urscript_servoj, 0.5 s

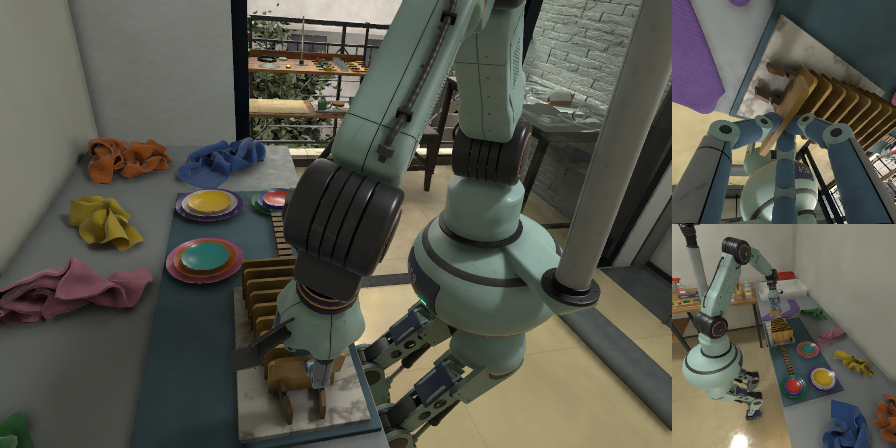R joints -45 28 94 -20 65 147, 355 299 145, 0 -28 -96, -1 -96 28, 2, tips 0 -12 146, 5 5 145, -6 5 145. Torso joints 243. Base. Camera 440 627 548, -24 -81 -53, -97 23 9
servoj([-0.7879, 0.4864, 1.6470, -0.3462, 1.1303, 2.5582])
rq_move(252)
set_thumb([0.000, -0.012, 0.146])
set_index([0.005, 0.005, 0.145])
set_middle([-0.006, 0.005, 0.145])
set_torso([0.243])
set_base([0.000, 0.000, 0.0000])

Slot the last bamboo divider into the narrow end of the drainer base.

servoj([-0.7756, 0.5268, 1.6831, -0.3592, 1.0489, 2.5759])
rq_move(250)
set_thumb([0.000, 0.004, 0.138])
set_index([-0.009, -0.006, 0.134])
set_middle([0.010, -0.007, 0.134])
set_base([0.000, 0.000, -0.0002])
